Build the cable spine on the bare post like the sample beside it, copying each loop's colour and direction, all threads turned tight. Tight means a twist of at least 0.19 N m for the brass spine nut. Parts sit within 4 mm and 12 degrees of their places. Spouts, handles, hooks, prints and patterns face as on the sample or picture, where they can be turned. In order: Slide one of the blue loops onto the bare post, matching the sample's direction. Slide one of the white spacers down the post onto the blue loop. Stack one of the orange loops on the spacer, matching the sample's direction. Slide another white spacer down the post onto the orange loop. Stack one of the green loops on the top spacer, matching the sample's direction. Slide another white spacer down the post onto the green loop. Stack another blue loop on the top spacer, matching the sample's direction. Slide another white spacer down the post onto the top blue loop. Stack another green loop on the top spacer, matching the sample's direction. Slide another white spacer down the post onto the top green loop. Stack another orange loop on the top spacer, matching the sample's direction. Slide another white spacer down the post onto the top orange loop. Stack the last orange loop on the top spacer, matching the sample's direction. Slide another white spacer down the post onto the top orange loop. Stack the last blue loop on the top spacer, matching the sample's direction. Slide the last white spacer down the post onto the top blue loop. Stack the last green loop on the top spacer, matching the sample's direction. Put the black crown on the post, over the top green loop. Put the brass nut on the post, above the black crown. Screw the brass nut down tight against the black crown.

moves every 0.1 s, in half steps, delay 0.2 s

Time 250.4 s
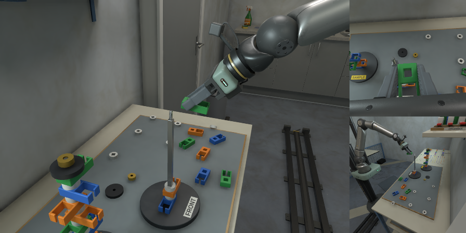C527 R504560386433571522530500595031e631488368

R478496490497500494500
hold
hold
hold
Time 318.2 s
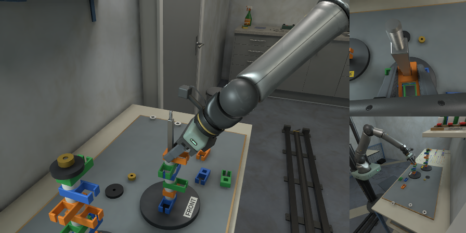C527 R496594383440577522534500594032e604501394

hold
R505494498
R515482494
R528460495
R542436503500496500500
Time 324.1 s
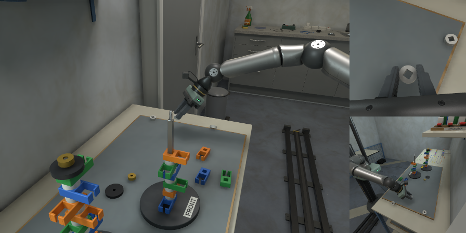C527 R501619483437577487480500598029e623551473

R493434411500496500500
R493434411
R494436409498496499500
R495436407
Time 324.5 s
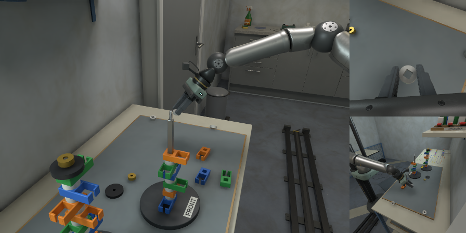C527 R500604464437577486477499597029e624535467

R494438409500498500500
R494438409500496500500
R494438409e496456459
R495440407500496500500
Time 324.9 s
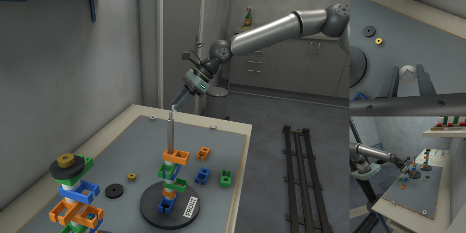C527 R499590443438577485475499597029e623521458

R493440407
R492442404500496500500
R494444405
R494446405
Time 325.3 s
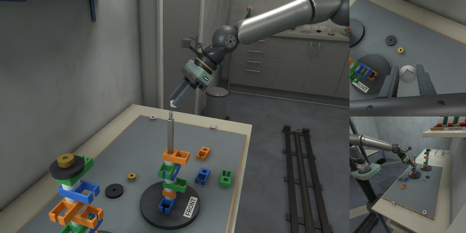C527 R498576423438577483473499596029e621511447

R493450402500496500500
R492454399e486480455
R493460402500496500500
R493466407
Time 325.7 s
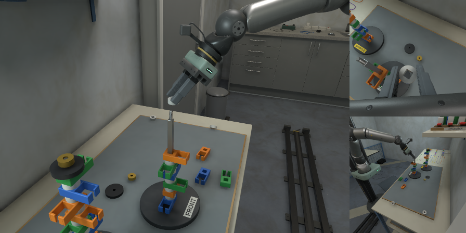C527 R496565401438577482471499596029e619503435

R496480426
R497492452499498502500
R498498478
R498500495498500499500
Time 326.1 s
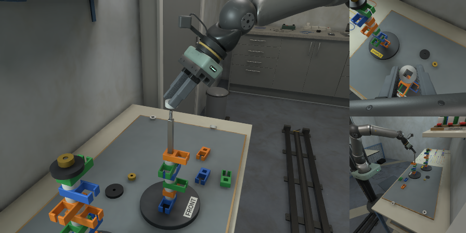C527 R496559383439577481469499595029e616500425

R500500500
hold
hold
hold
R500510500
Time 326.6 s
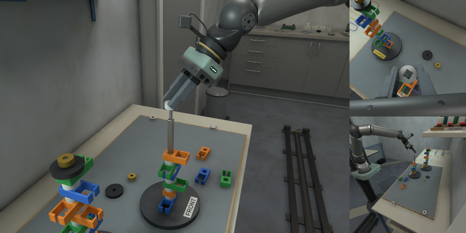C527 R495559382439577480469500595029e615500424

R500522500
R500528500
R500528500
R499524502
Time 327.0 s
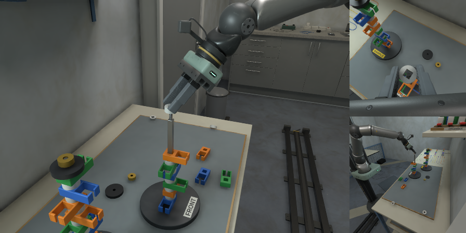C527 R495562382439577480469500595029e615500424

R500520500
R500514500
R500510500
hold
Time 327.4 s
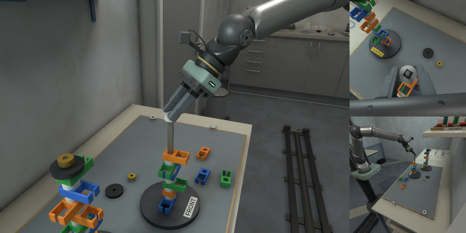C527 R495567382439576480469500595029e614501424

hold
hold
R500516500
R500534500
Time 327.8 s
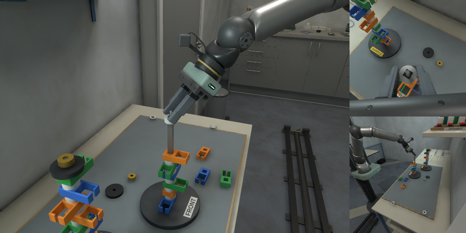C527 R495568382439577480469500595029e614501424

R500560500
R500576500
R500576500e478518499
R500562500e480516498
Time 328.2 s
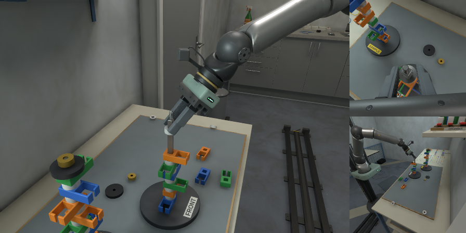C527 R495577382439576480469500595029e612502424

R502542501
R500522500
R500508500
hold
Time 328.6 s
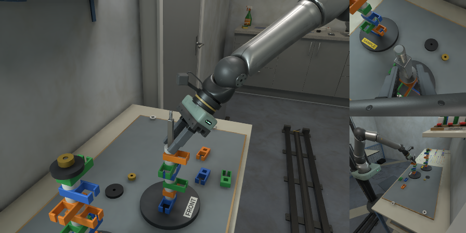C527 R495589382439576480469500595029e608505423

hold
R500500500500500500540
R500500500500500500540
R500500500500500500540
R500500500500500500511
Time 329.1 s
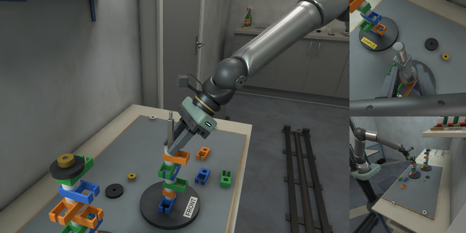C527 R495590382439576480469500595037e607506423

hold
hold
R503498499
R510488503
R518478508
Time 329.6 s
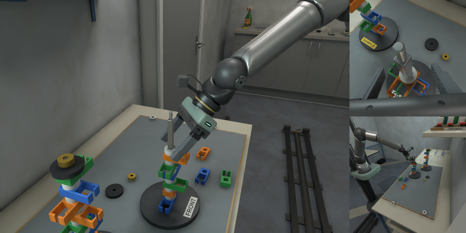C527 R495590382439576480469500595078e607506423

R532476520500506500500
R541482537500512500500
R548500557500522500500
R551522577501530498500
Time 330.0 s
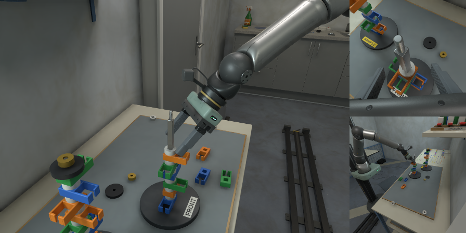C527 R499586384438576481471500596078e612502423

R549536580501534498500
R544544580500534500500
R539544570500530500500
R533540560501526498500
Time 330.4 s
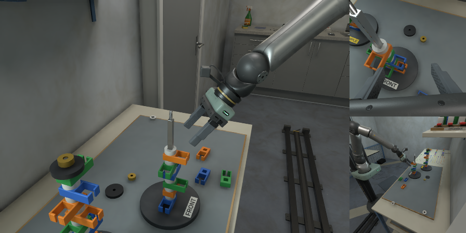C527 R510590399436577494491500600078e621493415

R530540556501524498500
R530542556500524500500
R529544558500524500500
R532548562503526499500
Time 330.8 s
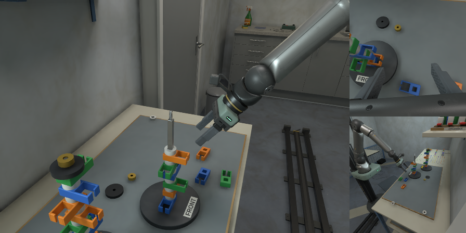C527 R518599413436577507511500599078e620491402

R537558569503530499500
R536562571502530501500
R535566568500528500500
R528560552501522498500
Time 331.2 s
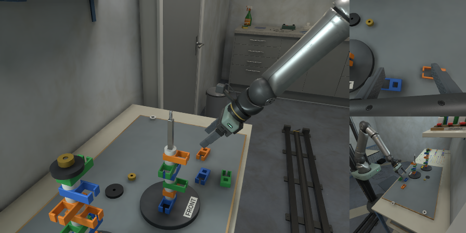C527 R525610426439577520531500595078e612495388

R519546531501514498500
R508530514
R503512506
R501502503
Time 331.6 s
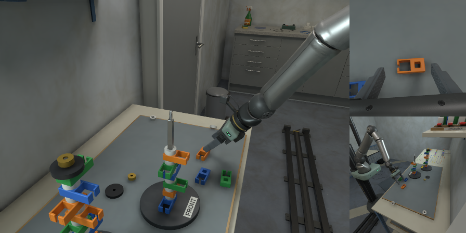C527 R531623437443577529546500589078e601504384

hold
hold
R491510504
R482522508502502501500
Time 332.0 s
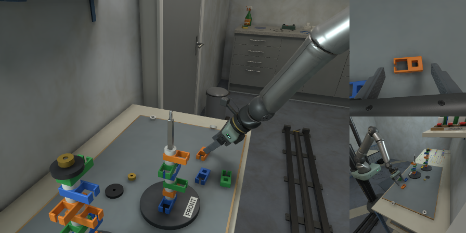C527 R531624438444577530546500589078e600505384

R475540511
R474546510499500502500
R483540509
R495526504
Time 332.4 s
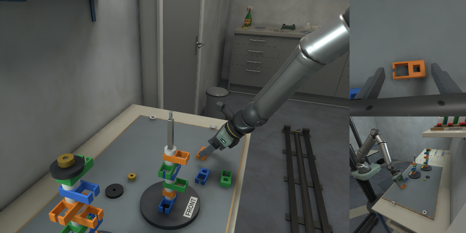C527 R527631440443577531547499588078e595510383

hold
R500502500
R500500500
hold
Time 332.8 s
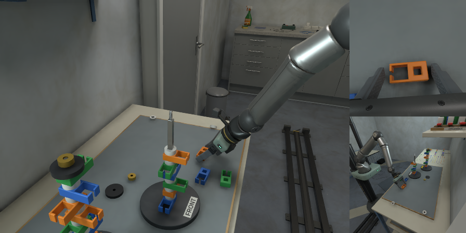C527 R525635441443577530547500588078e590515384

R500500500500500500460
R500500500500500500460
R500500500500500500460
R500500500500500500490
R500498500500500500490
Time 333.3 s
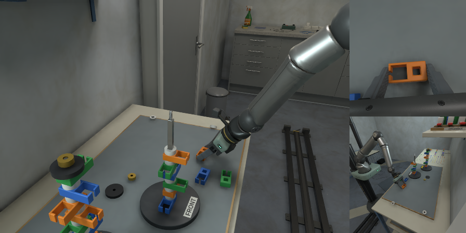C527 R525635441443576530547500588061e590515384

R500484500500500500490
R502464497
R504438484
R509416468500498500500
R514406455
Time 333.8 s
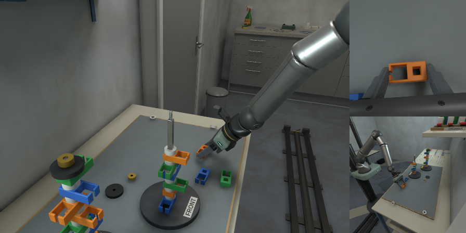C527 R525631441443576530547500588061e593512385

R513404448500498500500
R511404444501496498500
R510406441
R507406439500498500500
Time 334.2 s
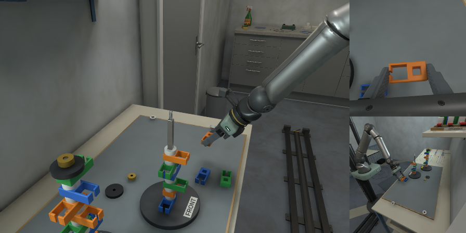C527 R528612432442576529546500589061e610497382

R500408438500496500500
R494410437500496500500
R486412435500496500500
R475416431500496500500
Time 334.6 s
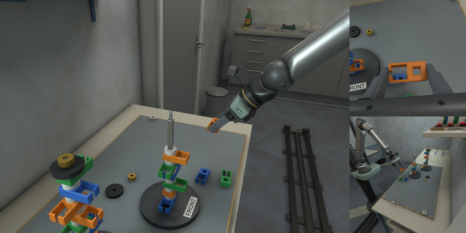C527 R530591418442577528543500590061e629487380

R466420430500496500500
R455428429500494500500
R444436429500494500500
R429450430500494500500
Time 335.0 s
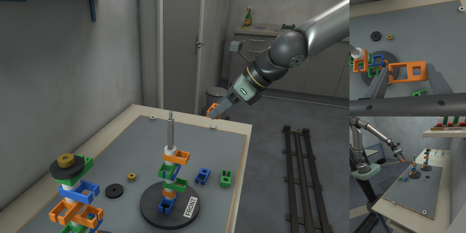C527 R525572403441577526540500591061e638484379

R418464433501494503500
R413478442501494503500
R414488449500494500500
R431496463
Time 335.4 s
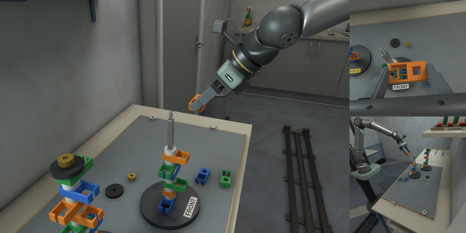C527 R510560388440577524536499593061e631487374

R455500477499498502500
R478498490
hold
hold
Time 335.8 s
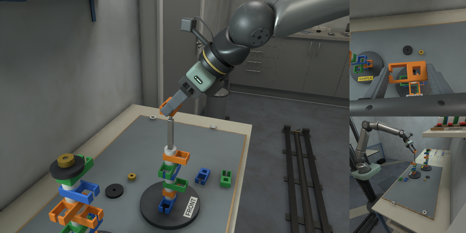C527 R495559379440577522534500594061e619493370

hold
hold
hold
R502510501500498500500
R503522499
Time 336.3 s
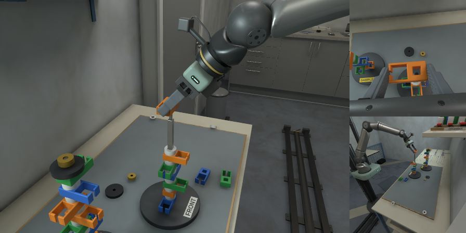C527 R494559379439576522534500594061e618494370

R502528501
R500528500
R500524500
R500518500
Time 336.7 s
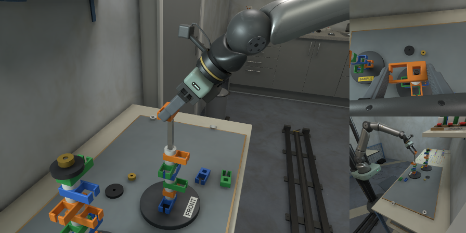C527 R495563379439576521533500594061e618494370

R500514500
R500512500
hold
hold
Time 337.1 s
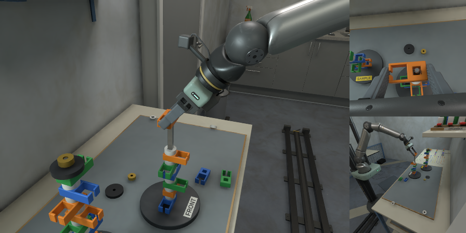C527 R495567379439576521533500594061e617495369

hold
R500514500
R500530500
R500552500
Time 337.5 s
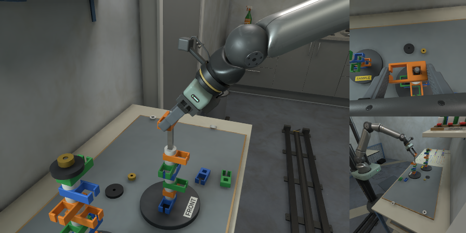C527 R495568379439576521533500594061e617495369

R500566500
R500566500
R500554500
R502534501
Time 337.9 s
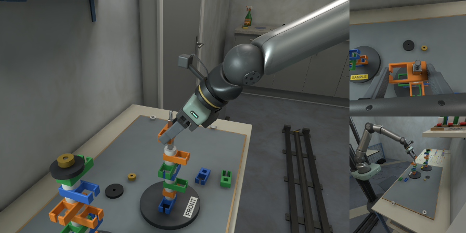C527 R495578379439576521533500594061e614498367

R500518500
R501508498
hold
hold
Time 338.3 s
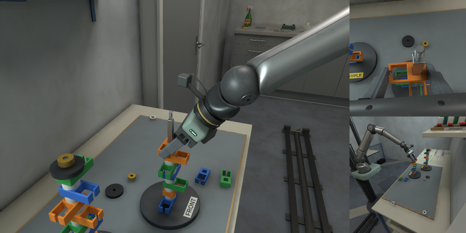C527 R495587379439576521533500594061e611500364

hold
R500500500500500500515
hold
hold
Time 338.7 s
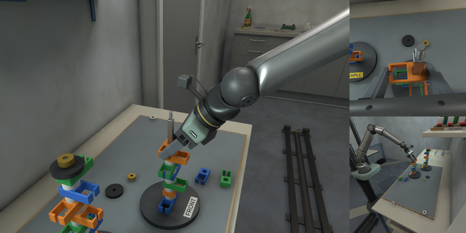C527 R495587379439576521533500594063e611500364

hold
R505492498
R515482494
R516464495
R510444503
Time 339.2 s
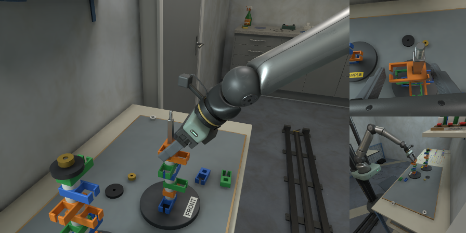C527 R496586379439576521533500594076e611500364

R491430516501502503500
R468422528
R456430542501502503500
R455446555501504503500
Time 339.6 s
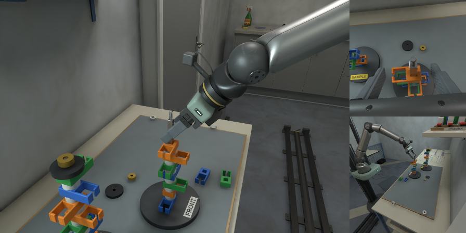C527 R496573380438575522533500594076e616496367

R462472568503504504500
R467498587503504504500
R473516602502504505500
R481526604502504505500
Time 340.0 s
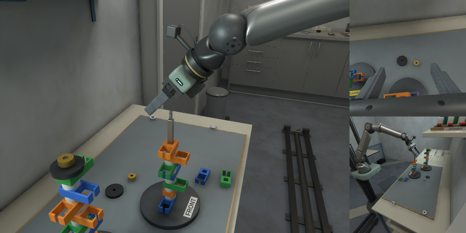C527 R486564393437574524536500593076e612497373

R485536600502502505500
R488540599502504505500
R492542599503504504500
R493546597503504504500
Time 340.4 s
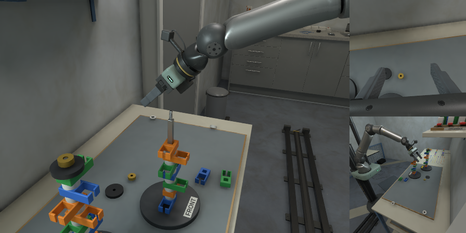C527 R482570416435571527538500592076e605500383

R494548596
R494548596503504504500
R496548597502504505500
R498550593502504505500
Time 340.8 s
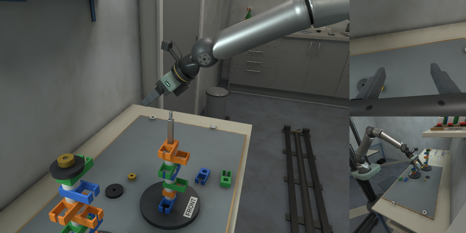C527 R480580438434569530541500591076e599505393

R499552596
R496554592501502503500
R497554595503504504500
R500554594503504504500
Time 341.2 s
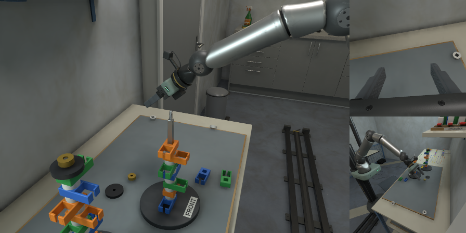C527 R479592458433567532543500590076e594512406

R499554591503504504500
R501554592502504505500
R500554590
R501554592503504504500
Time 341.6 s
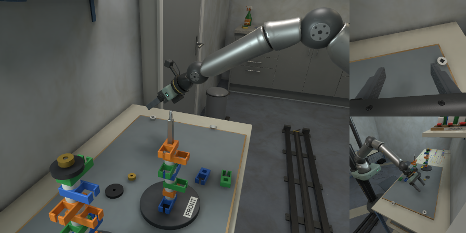C527 R479604479432565535546500589076e591522421

R502556591503504504500
R500558581503502504500
R501552567501502503500
R501542539501502503500
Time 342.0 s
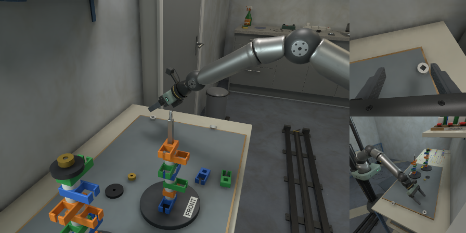C527 R479616499432563538548500587076e589536436

R500526516
R500510504
hold
hold
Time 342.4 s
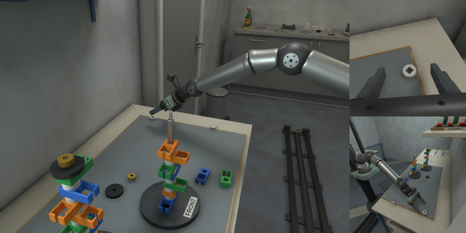C527 R479624507431561539549500587076e589548443

hold
R493510505
R482524511
R476540514
R477546512
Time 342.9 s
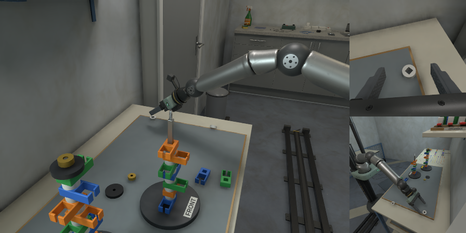C527 R478625507431561539549500587076e589549443

R486538508
R495526502
R500512500
hold
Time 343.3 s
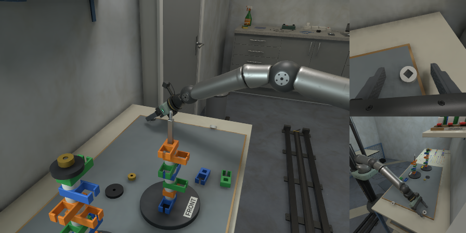C527 R474633510431562539549500587076e586563444

hold
hold
R500500500500500500460
R500500500500500500460
R500500500501500498460
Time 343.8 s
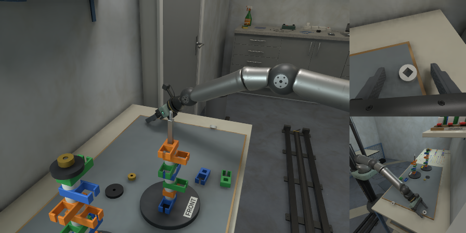C527 R474635510431561539549500587076e586564444

R500500500501500498460
R498500499500500500465
R500500500
R500492500
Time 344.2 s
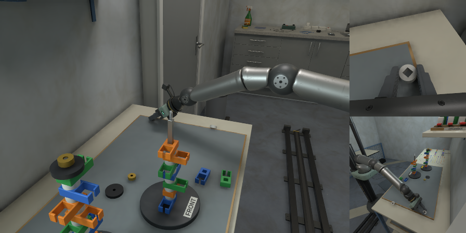C527 R474635510432562539549499587029e586564444

R500478500
R502460488500498500500
R505442464500492500500
R509434439500488500500
